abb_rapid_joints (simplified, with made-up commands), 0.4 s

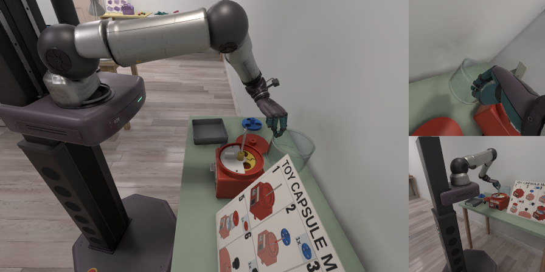R joints -15 80 48 71 73 -92 -44, 602 246 856, 21 -24 -95, 62 -71 32, 0, tips 15 43 123, 24 53 125, 7 54 125, -10 43 56, -22 42 51. Torso joints 745. Base. Camera 454 -388 1293, -15 77 -61, 98 22 3
MoveAbsJ [-15.3,80.4,47.5,70.8,73.0,-92.3,-43.8], v10, fine, tool0;
g_MoveTo 0.0;
Set_thumb [14.8,42.8,123.2];
Set_index [23.8,53.4,125.0];
Set_middle [6.7,54.1,124.8];
Set_ring [-10.2,43.2,55.7];
Set_little [-21.8,41.8,51.0];
Set_torso [745.0];
Set_base [0.0,0.0,0.0];

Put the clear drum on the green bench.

MoveAbsJ [-17.0,85.8,45.2,67.0,71.0,-89.8,-41.6], v150, fine, tool0;
Set_thumb [21.0,79.4,101.3];
Set_index [19.4,34.0,115.0];
Set_middle [4.2,34.5,112.7];
Set_ring [-10.5,42.7,55.9];
Set_little [-21.4,41.8,51.0];
